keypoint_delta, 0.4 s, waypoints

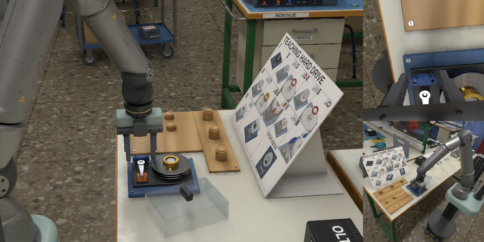R -100 674 1110, 0 100 0, 99 0 11, 50. Camera 712, 0 46 89, 100 0 0

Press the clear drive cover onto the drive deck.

R500493500495499499505499500
